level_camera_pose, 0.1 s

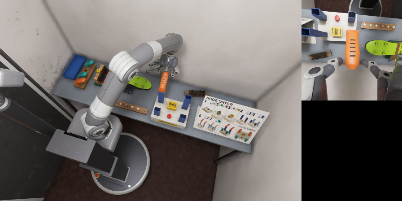R 97 1036 716, -8 99 -7, -96 -5 29, 53, tips 0 -39 176, 30 124 158, 0 37 178, -30 121 160. Base. Camera 1368, -1 90 44, 100 1 0
R524759429492599493404495529053t500500500i500500500m500500500r500500500 B500500500

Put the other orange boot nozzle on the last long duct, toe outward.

R524759429492599493404495529054t500499500i500501499r500505496
